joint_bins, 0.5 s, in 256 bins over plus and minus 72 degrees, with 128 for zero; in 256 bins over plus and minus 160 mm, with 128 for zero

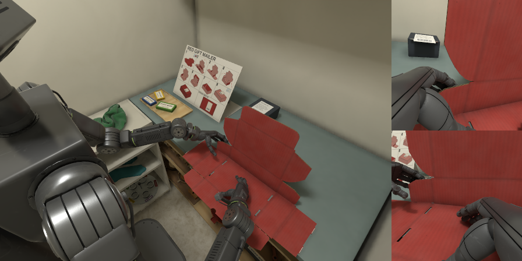R joints -11 37 -9 105 70 -32 12, 455 -199 799, 14 71 -69, 99 -6 13, 81, tips 13 -10 103, 18 88 104, 4 89 106, -11 94 101, -23 88 86. L joints 21 9 -37 87 34 -38 47, 545 -70 839, 2 -79 -61, -100 1 -5, 62, tips 12 -2 105, 18 -77 105, 3 -77 105, -11 -74 102, -24 -77 91. Torso joints 730. Base. Camera 123 -425 1488, 45 55 -70, 74 -67 -6

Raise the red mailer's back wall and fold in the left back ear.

128 128 128 128 128 128 128 255 128 128 128 128 128 128 128 128 128 129 125 129 128 128 128 135 131 111 143 96 93 150 196 128 128 128 127 129 128 128 128 128 128 128 128 128 128 128 128 128 128 128
